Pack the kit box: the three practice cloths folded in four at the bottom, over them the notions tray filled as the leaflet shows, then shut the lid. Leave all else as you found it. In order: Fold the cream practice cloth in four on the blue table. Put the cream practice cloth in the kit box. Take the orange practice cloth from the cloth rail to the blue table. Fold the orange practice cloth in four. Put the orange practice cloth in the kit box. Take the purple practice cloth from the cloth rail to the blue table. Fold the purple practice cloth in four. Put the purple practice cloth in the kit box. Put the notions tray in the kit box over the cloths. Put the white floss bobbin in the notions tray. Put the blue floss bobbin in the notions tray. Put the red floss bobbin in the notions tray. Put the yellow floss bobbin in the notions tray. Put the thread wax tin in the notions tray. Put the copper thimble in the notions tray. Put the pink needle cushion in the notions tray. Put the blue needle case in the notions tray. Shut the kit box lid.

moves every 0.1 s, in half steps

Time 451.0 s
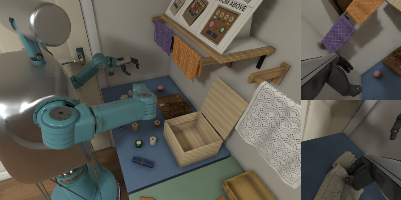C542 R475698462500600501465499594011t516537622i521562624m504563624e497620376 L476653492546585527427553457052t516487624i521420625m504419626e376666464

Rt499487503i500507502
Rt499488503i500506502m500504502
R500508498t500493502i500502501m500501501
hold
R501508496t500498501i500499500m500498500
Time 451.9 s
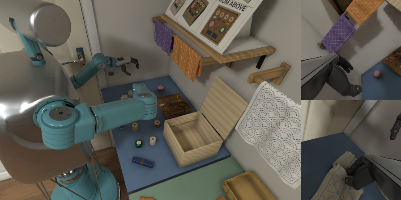C542 R475698462500600501465499594005t516541622i521559624m504562624e497619376 L476653492546585527427553457052t516487624i521420625m504419626e376666464

hold
R500506498t502514494i499489496m500495498
Rt502515493i499488496
Rt502514494
R500508498t502512495i499489496
Rt502514494i499488495m500496499
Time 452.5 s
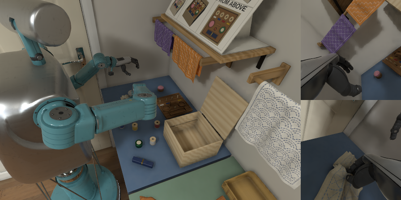C542 R475698462500600501465499594000t516545621i521558624m504556623e497620376 L476653492546585527427553457052t516487624i521420625m504419626e376666464

Ri499487496
Rt503518491i499484494m501495498
Rt504525487i499480491m501493497
Rt504526486i499479491m501492497
R502508498i499479490
Rt504527485i499478490m500491496
R500508498
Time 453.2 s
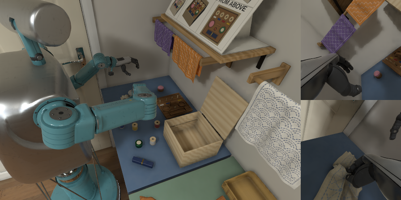C542 R476698462500600501465499594000t516545621i522557624m504554623e497620376 L476653492546585527427553457052t516487624i521420625m504419626e376666464

hold
Rt504527485
Rm501492497
Ri500477489
Rm501492496
Rt505528484
hold
Rm501492496
R500504498
R499500496
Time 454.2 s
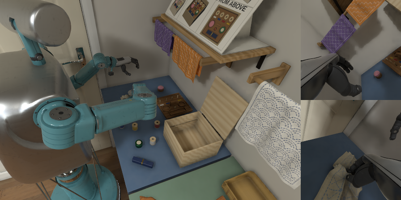C542 R475698462500600501465499594000t516545621i521557625m504554623e497619376 L476653493546585527427553457052t516487624i521420625m504419626e376666464

R500492498
R500482498
R500474500
R500474500
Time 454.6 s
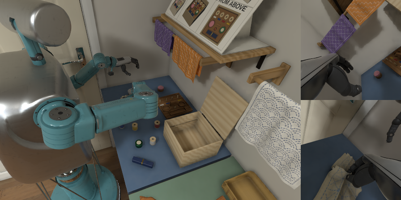C542 R475694462500600501465499594000t516545621i521557625m504554623e498617375 L476653493546585527427553457052t516487624i521420625m504419626e376666464

R500474500
R500474500498500500500
R500476500
R500476500
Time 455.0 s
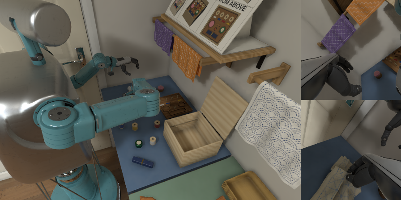C542 R475688462500600500465500594000t516545621i521557625m504554623e500614375 L476653493546585527427553457052t516487624i521420625m504419626e376666464

R500474500
R500474500
R500478500
R498484500e502482502
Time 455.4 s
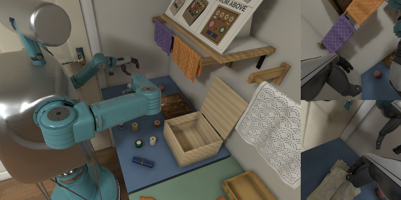C542 R475683462500600500465500594000t516546621i521557625m504554623e501611374 L476653493546585527427553457052t516487624i521420625m504419626e376666464

R500490500
hold
hold
hold
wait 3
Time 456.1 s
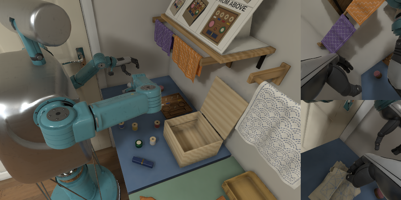C542 R475683462500600500465500594000t516546621i521557625m504554623e501609375 L476653493546585527427553457052t516487624i521420625m504419626e376666464

R500492500
R500482500500502498500
R500472500
R500466498500502500500
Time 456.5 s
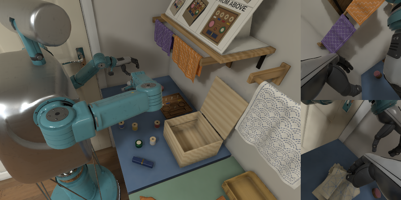C542 R475678462501600500466500594000t516546621i521557625m504554623e502606374 L476653493546585527427553457052t516487624i521420625m504419626e376666464

R502462498
R502462500500502500500
R504464499500504500500
R503464497498504500500
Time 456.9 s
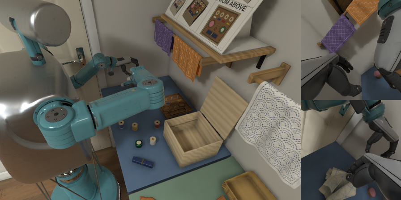C542 R476671461501600500468500595000t516546621i521557625m504553623e503602373 L476653493546585527427553457052t516487624i521420625m504419626e376666464

R505462495498508500500
R505464495500514500500e505460493
R509466492500518500500
R510466488500520500500
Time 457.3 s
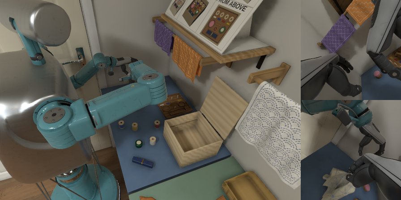C542 R477663460500600499478501598000t516546621i521557625m504553623e504594371 L476653493546585527427553457052t516487624i521420625m504419626e376666464

R513470483500520500500
R515472483500518500500m501492496
R516472480500516500500
R516474478500516500500
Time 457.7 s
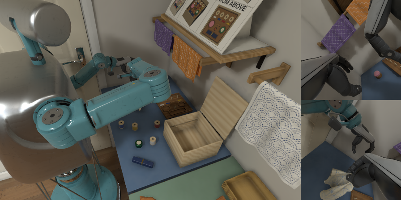C542 R480657456500600500491500600000t516546621i521557625m504554623e506588367 L476653493546585527427553457052t516487624i521420625m504419626e376666464

R518476478500516500500
R518478478500516500500
R519478475500516500500
R517480476500514500500
